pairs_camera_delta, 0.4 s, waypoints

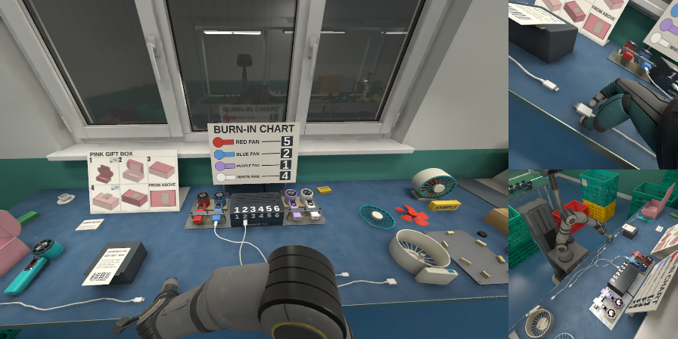R -267 394 511, -34 81 48, -4 -53 85, 14, tips 13 21 104, 13 58 105, 5 36 63. Base. Camera 617, 0 -85 -53

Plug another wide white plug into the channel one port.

position x=+0 y=+1 z=+0 rotation rx=+0.1 ry=+0.0 rz=-0.1 grip=-14 thumb thumb_x=+0 thumb_y=+7 thumb_z=+0 index index_x=+0 index_y=-9 index_z=+0 middle middle_x=+0 middle_y=+0 middle_z=+0 | base forward=+0 left=+0 turn_left=+0.0
